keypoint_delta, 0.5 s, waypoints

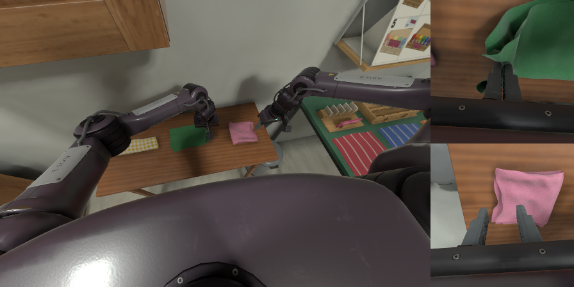R 227 586 390, -17 98 11, -94 -13 -30, 37. L -41 634 416, 0 96 27, -99 2 -10, 2. Base. Head -12 63. Camera 1457, 0 89 45, 100 0 0

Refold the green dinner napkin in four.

R500500500 L408468481530499505538491506 B500500500
